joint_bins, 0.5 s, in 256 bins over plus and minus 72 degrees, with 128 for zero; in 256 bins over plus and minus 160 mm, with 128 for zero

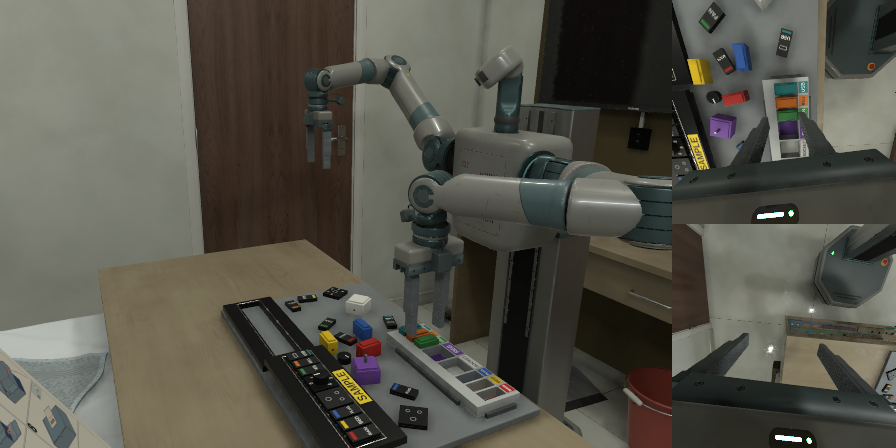R joints 11 124 -3 117 124 -83 20, 383 -501 256, 0 0 -100, 0 100 0, 128. L joints 105 62 -102 122 -83 87 -24, 498 331 81, 0 0 -100, -99 -12 0, 56. Torso joints 582. Base. Camera 1018 1086 545, -39 -88 -28, -92 40 1

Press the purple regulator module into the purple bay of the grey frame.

128 128 128 128 128 128 128 255 129 116 124 97 131 126 182 111 128 128 128 128
